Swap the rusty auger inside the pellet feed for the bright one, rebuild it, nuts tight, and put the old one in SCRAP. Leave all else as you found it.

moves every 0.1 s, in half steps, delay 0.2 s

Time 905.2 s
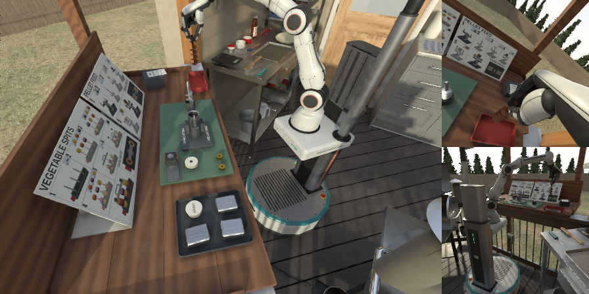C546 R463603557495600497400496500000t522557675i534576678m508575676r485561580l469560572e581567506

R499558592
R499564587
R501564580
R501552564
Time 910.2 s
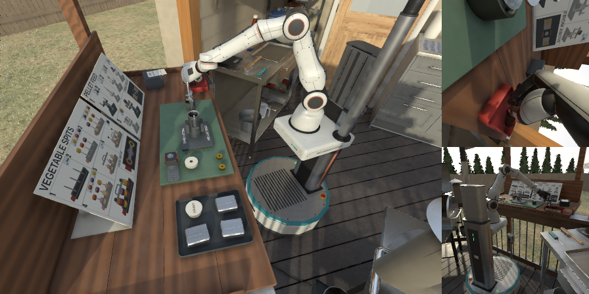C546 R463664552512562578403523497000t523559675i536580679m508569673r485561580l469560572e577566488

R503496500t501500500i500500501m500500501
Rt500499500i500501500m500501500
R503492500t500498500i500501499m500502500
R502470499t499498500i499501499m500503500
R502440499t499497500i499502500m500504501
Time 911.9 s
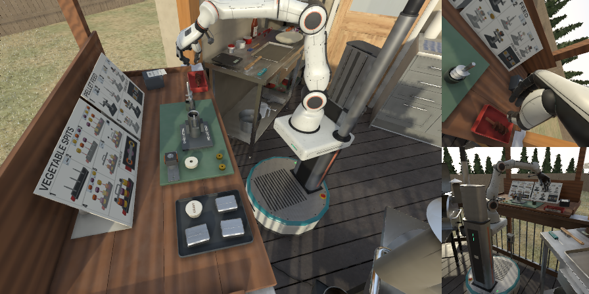C546 R462620529504593536400506495022t521545677i534588678m509588678r486558593l469556584e592559486

R500488419465506508500
R500506409468504509500
R500520406472504507500
R501526411477502506500
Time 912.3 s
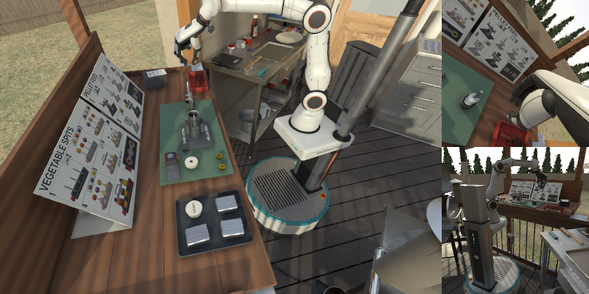C546 R461618511499599513400499498022t521545677i534588678m509588678r486557594l470555584e596558485

R501526429483502504500
R500518453487502503500
R501510476
R502502493496500501500
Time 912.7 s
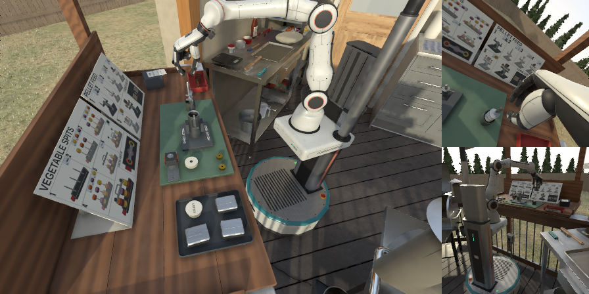C546 R460623494495600499400495501022t521545677i534588678m509588678r486557594l470555584e599557483

hold
hold
hold
R502520499t500503500i500497500m500496500
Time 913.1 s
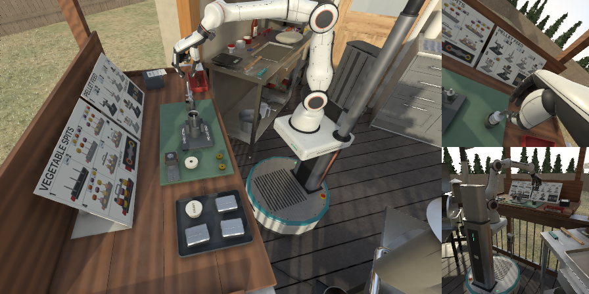C546 R460623494495600498400495501022t521545677i534588678m509588678r486557594l470555584e599557483

R502540496t500505500i500495500m500494500
R502550496t500505500i500495500m500494500
R502546499502500499500t500505500i500495500m500494500
R503540500t500505500i500495500m500494500
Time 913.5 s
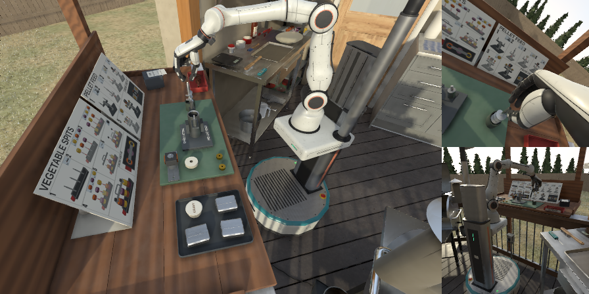C546 R460630493495600498400495501012t522549677i534584678m509583678r486557594l470555584e599557483

R502534499t500505500i500494500m500494499
R503518500t500505500i500494500m500494499
Rt500502499i500499499m500499499
Rt500505498i499498498m500499499r500500498l500501499
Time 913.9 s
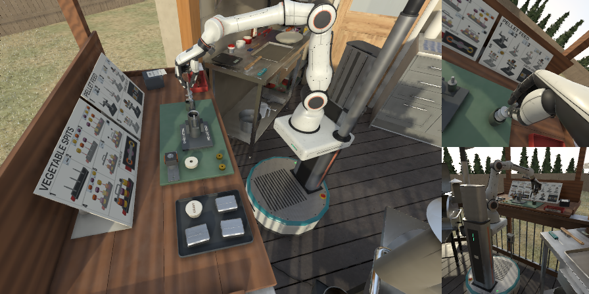C546 R460637493496600498400496501002t522554677i534578679m509576678r486557594l470555584e597558483

Rt501509497i499497498m500498499r500500496l501501496
Ri499496499m500497499r500500496
Ri499495499r500500496l501501496
Ri498494498m500497499r500500496l501501496
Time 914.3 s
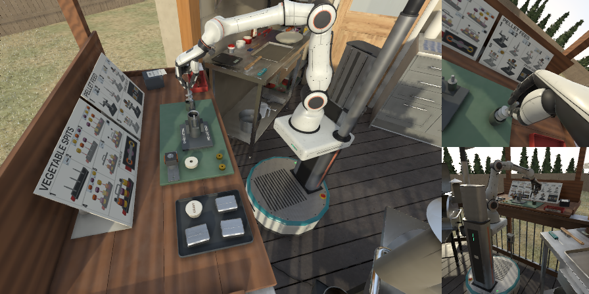C546 R460637493496600499400496501000t522556676i534579678m509575678r486557590l470556581e597558483

Ri498493498r500501496
Rt501509497m500497498r500501496l500501497
Rt501511496i498492497m500496498r500501496l500501497
R502494499r500501496l500501497
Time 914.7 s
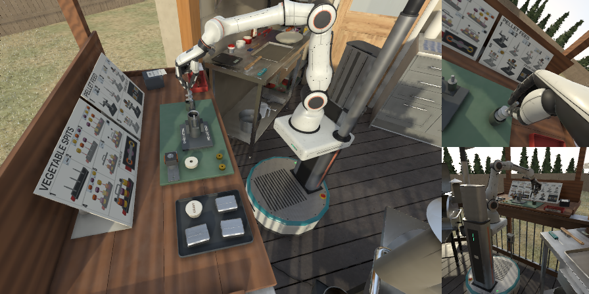C546 R460637493496600499400496501000t522556676i534578678m509574677r486558585l470557577e597558483

R502470499i498491497r500501497l500501497
R503438500m500499500r499501497
R503408500
R503392500r499502499
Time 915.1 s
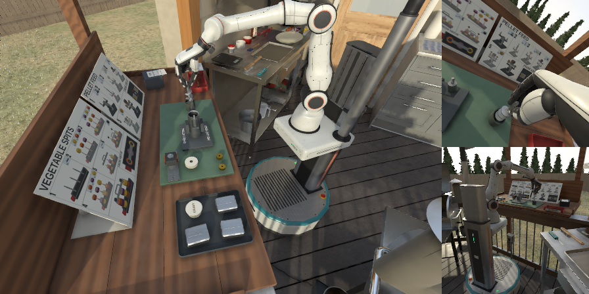C546 R460631493495600499400495501000t522557676i534579679m509572677r486559581l469559573e598557483

R502386499
R503386495
R507392481
R512400461
